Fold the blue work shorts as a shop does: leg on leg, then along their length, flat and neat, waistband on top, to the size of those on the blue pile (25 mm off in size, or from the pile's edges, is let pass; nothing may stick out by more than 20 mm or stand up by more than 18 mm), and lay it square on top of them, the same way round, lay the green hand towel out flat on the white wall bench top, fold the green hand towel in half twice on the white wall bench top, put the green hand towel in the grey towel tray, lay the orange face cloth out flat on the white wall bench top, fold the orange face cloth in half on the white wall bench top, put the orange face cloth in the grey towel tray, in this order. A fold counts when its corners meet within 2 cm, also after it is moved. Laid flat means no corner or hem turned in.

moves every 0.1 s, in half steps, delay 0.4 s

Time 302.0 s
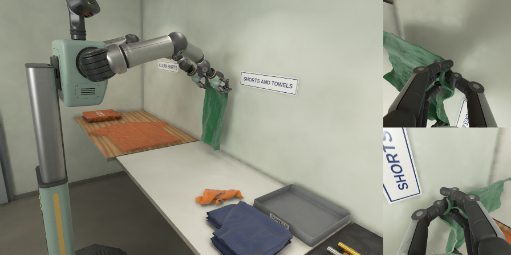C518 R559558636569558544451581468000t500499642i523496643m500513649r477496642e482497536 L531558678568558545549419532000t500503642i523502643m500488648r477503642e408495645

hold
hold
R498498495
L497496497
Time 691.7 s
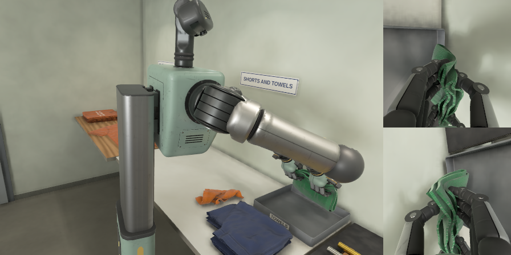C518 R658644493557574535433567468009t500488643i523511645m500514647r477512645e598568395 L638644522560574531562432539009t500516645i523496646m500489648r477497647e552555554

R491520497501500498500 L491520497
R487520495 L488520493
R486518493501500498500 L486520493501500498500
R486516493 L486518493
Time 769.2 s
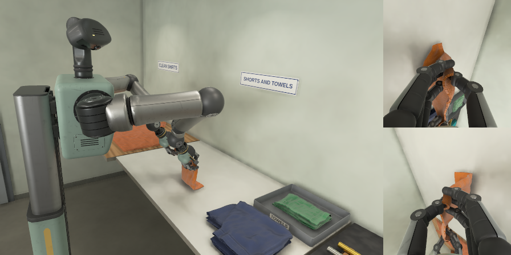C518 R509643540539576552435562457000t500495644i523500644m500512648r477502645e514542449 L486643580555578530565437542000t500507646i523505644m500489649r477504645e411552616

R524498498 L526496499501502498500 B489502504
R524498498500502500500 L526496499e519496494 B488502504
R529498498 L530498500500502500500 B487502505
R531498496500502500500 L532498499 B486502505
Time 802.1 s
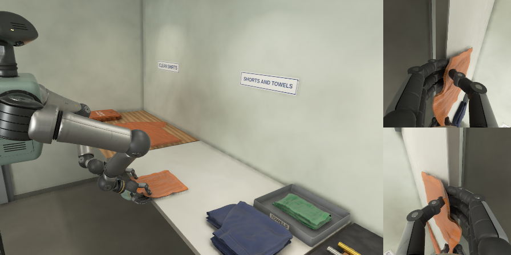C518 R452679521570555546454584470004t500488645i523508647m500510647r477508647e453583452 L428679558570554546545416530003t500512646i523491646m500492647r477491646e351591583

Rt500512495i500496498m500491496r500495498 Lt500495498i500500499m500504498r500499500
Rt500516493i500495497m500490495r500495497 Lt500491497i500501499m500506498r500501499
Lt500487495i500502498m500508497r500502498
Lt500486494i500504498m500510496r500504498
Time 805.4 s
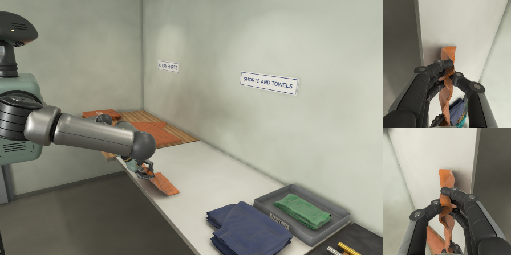C518 R455649522554576536436565458002t500491646i523497644m500511648r477499645e460580440 L430649560555576534564435542000t500509645i523502644m500491648r477500645e328613574

R500464500493502508500e505452508 L495466509494498511500e547384534
R501460498492500510500e507450505 L499460504493498512500e539404521
R503456499491500514500e506444500 L502456501491500514500e531410513
R504448499490500516500e506434502 L504446501490500516500e529408508
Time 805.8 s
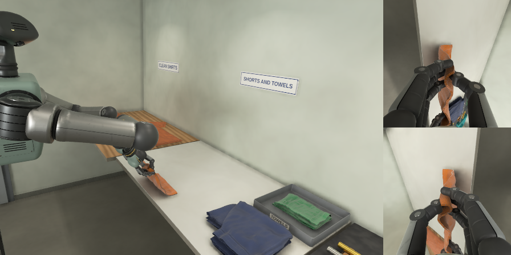C518 R456644523550580533433560456002t500491646i523497644m500511649r477499645e462570443 L431644560551580532567440543000t500509645i523502644m500491648r477500645e343586589

R504448499490500516500e502434501 L503446503489500517500e525416501
R504448499490500516500e500438500 L502448501489500517500e519428500
R503452499491502514500e497442501 L502452501491500514500e517438495
R501460498491502512500e495450502 L502460501491500512500e512450496
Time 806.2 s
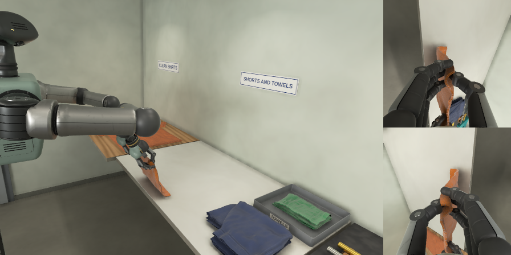C518 R456636523543586528429552453002t500492646i523497644m500511649r477499645e463560444 L431636561544585528571448547000t500509645i523502644m500491648r477500645e349570592

R502468501492500510500e495460502 L502468501492500510500e508460495
R503478499495500507500e496470501 L500478500495500507500e508472495
R501484498498500506500e496476501 L500484500498500506500e506478496
R499490497e497484501 L499490497e504484495
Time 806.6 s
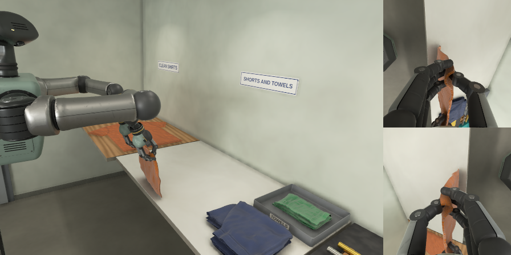C518 R457624523533592521423539450002t500492645i523497644m500512649r477499645e462543444 L432625562533592521577461550000t500509645i523502644m500491648r477500645e353551592

hold
hold
R499498497
hold
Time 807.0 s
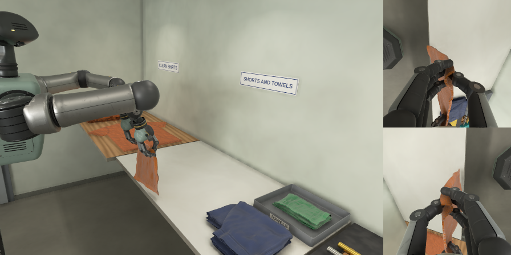C518 R457621523529594519422534448002t500492645i523497644m500512649r477499645e461538444 L432621562529594519579466551000t500509645i523502644m500491648r477500645e354546591

hold
hold
R499498496
hold
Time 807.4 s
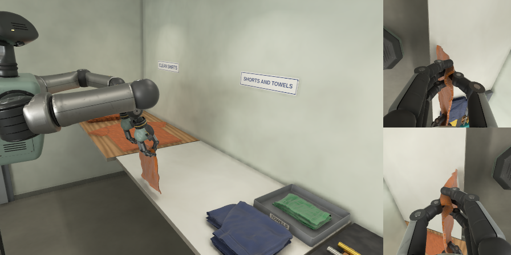C518 R457621523528594519422534448002t500492645i523497644m500512649r477499645e461537444 L432621562529594519579466551000t500509645i523502644m500491648r477500645e354545591

hold
hold
hold
hold
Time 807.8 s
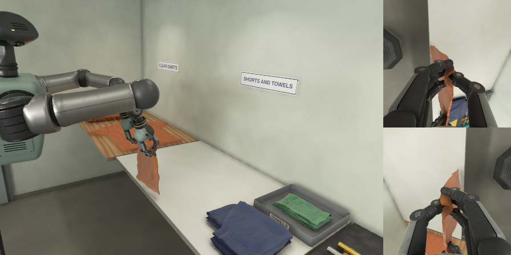C518 R457621523528594519422534448002t500492645i523497644m500512649r477499645e461537444 L432621562529594519579466551000t500509645i523502644m500491648r477500645e354545591

hold
hold
hold
hold
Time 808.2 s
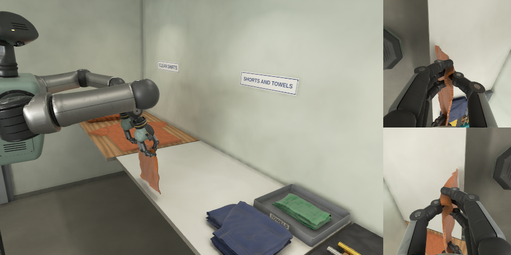C518 R457621523528594519422534448002t500492645i523497644m500512649r477499645e461537444 L432621562529594519579466551000t500509645i523502644m500491648r477500645e354545591

hold
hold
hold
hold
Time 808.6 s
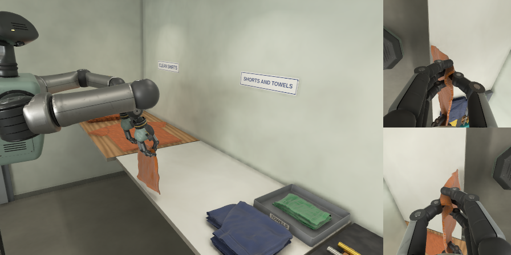C518 R457621523528594519422534448002t500492645i523497644m500512649r477499645e461537444 L432621562529594519579466551000t500509645i523502644m500491648r477500645e354545591

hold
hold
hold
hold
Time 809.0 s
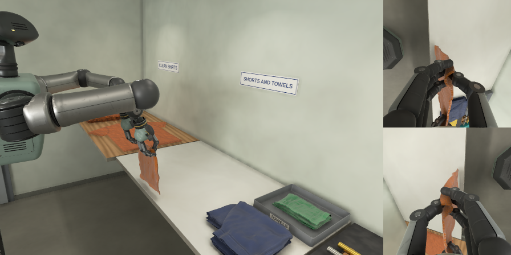C518 R457621523528594519422534448002t500492645i523497644m500512649r477499645e461537444 L432621562529594519579466551000t500509645i523502644m500491648r477500645e354545591

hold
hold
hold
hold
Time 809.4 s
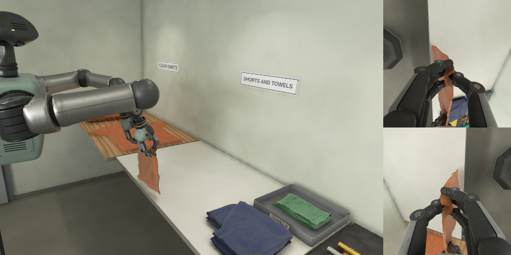C518 R457621523528594519422534448002t500492645i523497644m500512649r477499645e461537444 L432621562529594519579466551000t500509645i523502644m500491648r477500645e354545591

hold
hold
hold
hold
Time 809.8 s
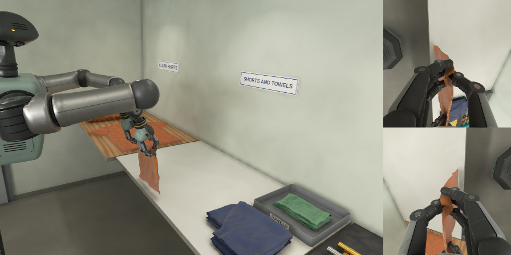C518 R457621523528594519422534448002t500492645i523497644m500512649r477499645e461537444 L432621562529594519579466551000t500509645i523502644m500491648r477500645e354545591

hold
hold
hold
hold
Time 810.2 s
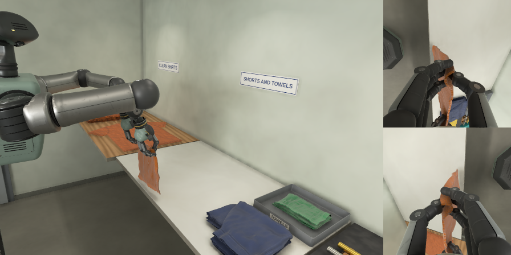C518 R457621523528594519422534448002t500492645i523497644m500512649r477499645e461537444 L432621562529594519579466551000t500509645i523502644m500491648r477500645e354545591

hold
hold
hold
R499500497
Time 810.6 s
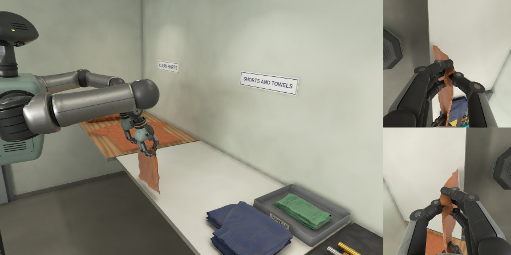C518 R457621523528594519422534448002t500492645i523497644m500512649r477499645e461537444 L432621562529594519579466551000t500509645i523502644m500491648r477500645e354545591

R501502498e496490505 L500500500e503490497
R503504499497500501500e495486507 L502504501499500502500e504486495
R504504501e495488509 L504506501e506486494
R508508503e495494507 L508508503497500501500e505492498
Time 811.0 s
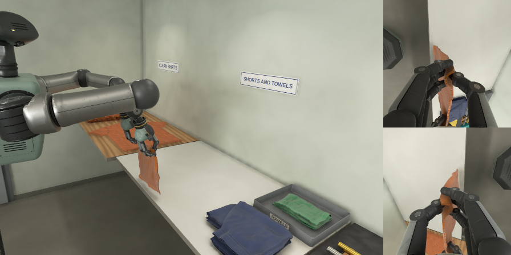C518 R457621523528594519422534448002t500492645i523497644m500512649r477499645e461537444 L432621562529594519579466551000t500509645i523502644m500491648r477500645e354545591

R509512505499502502500e495494509 L509510505497500501500e508494496
R511514506499502504500e494496511 L511514506499500504500e513496494
R516514508499500504500e496500511 L514514509499500504500e513498492
R519514511497500503500 L519514511e517488489
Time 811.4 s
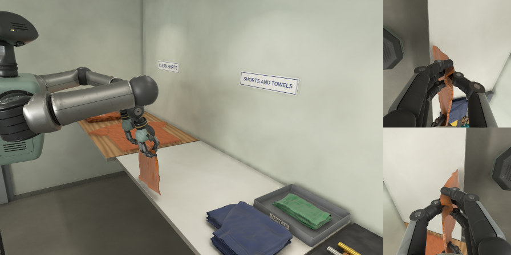C518 R458622524528594518421533448002t500492645i523497644m500512649r477499645e460535445 L433623562528594518579467551000t500509645i523502644m500491648r477500645e355542590

R522516514 L522514514499500502500e519488488
R524516515 L525514518e519498490
R528512517 L527514518e521504489
R530512517 L530512517
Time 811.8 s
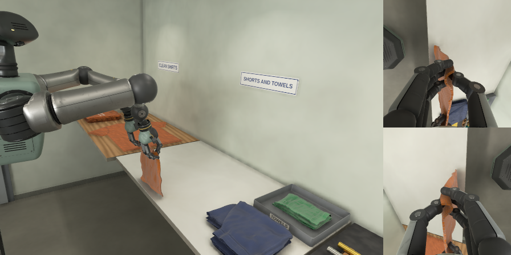C518 R461626526526595516420531448002t500492645i523497644m500512649r477499645e459534447 L436626564526595517580469552000t500509645i523502644m500491648r477500645e357541589

R529512519 L531510520
R529512519 L529512519
R530512517 L527512518
R528512517 L528512517501500498500
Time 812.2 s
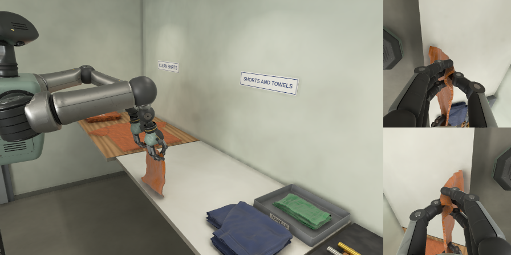C518 R467629530525596515420530448002t500492645i523497644m500512649r477499645e459536450 L442630568525596516580471552000t500509645i523502644m500491648r477500645e361540587

R526512516503500499500 L528512517e519520490
R526512516503500497500 L525512518503500497500e519522490
R528512517 L525512518
R526514516 L524512515
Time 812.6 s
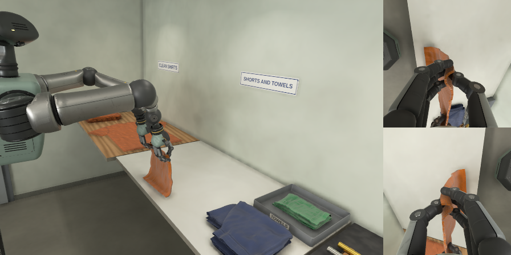C518 R474633535525596515420530448002t500492645i523497644m500512649r477499645e457539453 L449633573525596516580470552000t500509645i523502644m500491648r477500645e365542585

R525514513501500496500 L524514515501498496500
R523514513504500495500 L522514514502498494500
R522514514504500495500 L521514514504500495500
R521514512504500495500 L521516512504500495500
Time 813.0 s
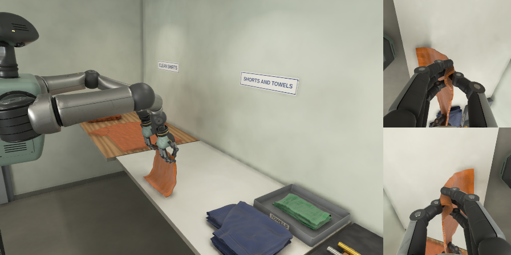C518 R482636539526595517420531448002t500492645i523497644m500512649r477499645e456543458 L457636578526595517580469552000t500509645i523502644m500491648r477500645e369546582

R519516511505500493500 L521516512505500493500
R519516511505500493500 L519514513505500493500
R519516511505500493500 L517516512504500495500
R516516508504500495500 L516516510504500495500
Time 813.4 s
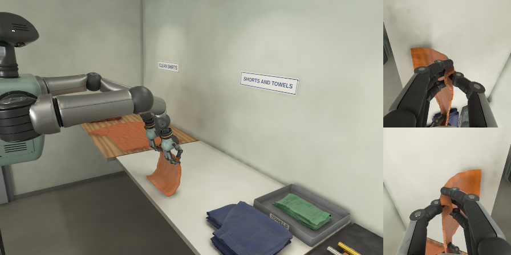C518 R487640543530594519422535449002t500492645i523497644m500512649r477499645e454546461 L462640581529594519578465552000t500509645i523502644m500491648r477500645e372549580

R514514507504500495500 L514514507504500495500
R511510506 L511510506504500495500
R508508503503500497500 L507508505
R506508502 L505506504501500496500
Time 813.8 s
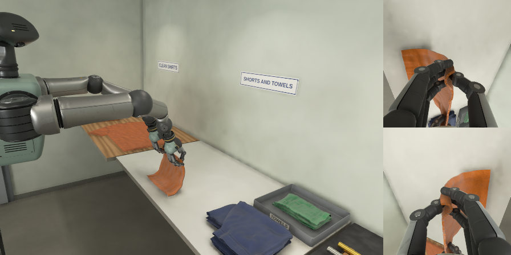C518 R491644545533592521423539450002t500492645i523497644m500512649r477499645e453549462 L466644584533592521577461551000t500509645i523502644m500491648r477500645e373551579

R506506502501500498500 L506504502
R502502501501500498500 L502504501
R501500498 L500500500
hold
